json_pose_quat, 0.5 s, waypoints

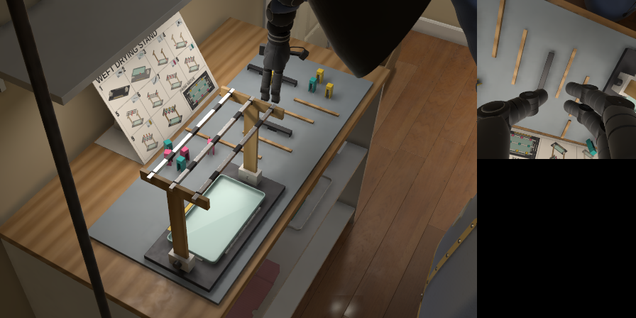R 724 -400 187, 3 2 -100, -17 99 1, 25, tips 0 -25 177, 15 23 178, -15 23 178. Base. Camera 248 908 1318, 29 -64 -71, -91 -41 0
{"arm": {"position": [0.724, -0.400, 0.187], "rotation": [0.015, -0.084, 0.996, 0.009], "gripper": 0.025, "thumb": [0.000, -0.025, 0.177], "index": [0.015, 0.023, 0.178], "middle": [-0.015, 0.023, 0.178]}, "base": [0.000, 0.000, 0.000]}

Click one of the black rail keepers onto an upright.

{"arm": {"position": [0.730, -0.433, 0.061], "rotation": [0.001, 0.051, 0.999, 0.001]}}
